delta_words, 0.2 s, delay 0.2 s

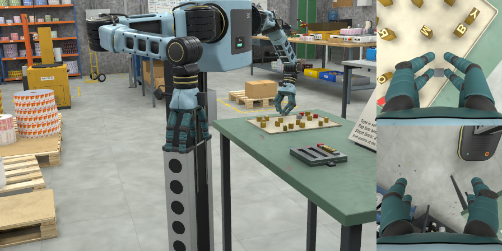R -13 298 1002, 0 100 0, 46 0 89, 112, tips 19 -66 131, 19 66 131, -19 66 131, -19 -66 131. L 445 462 2002, -28 90 -33, -76 0 65, 14, tips 19 15 131, 19 -15 131, -19 -17 132, -19 17 132. Base. Camera 1369, -1 25 97, 100 4 0

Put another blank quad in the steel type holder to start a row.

R left 1t500500500i500500500m500500500r500500500 L right 6 up 34 near 82 ccw 7 tipright 1 close 1t500500501i500500501m500505498r500494498 B500500500
